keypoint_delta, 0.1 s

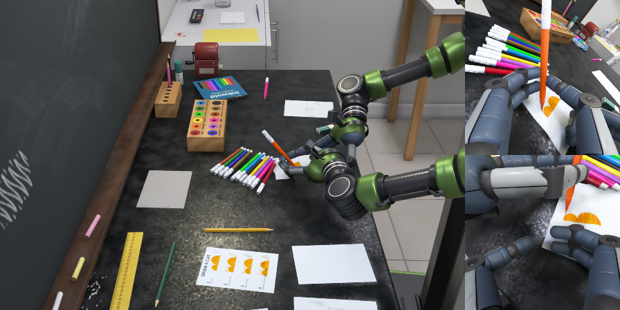R 211 718 1055, -60 61 -52, -53 19 83, 20, tips 0 -19 129, 12 18 131, -12 17 130. L 126 689 1059, -64 31 71, 59 -40 70, 3, tips 0 11 144, 12 -10 146, -12 -8 146. Base. Camera 734, -1 54 84, 100 2 0

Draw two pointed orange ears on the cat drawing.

R500504500504498496499500503t500500500i500501500m500506503 L495501500498501497503497503t500482491i500518491m500517491 B500500500
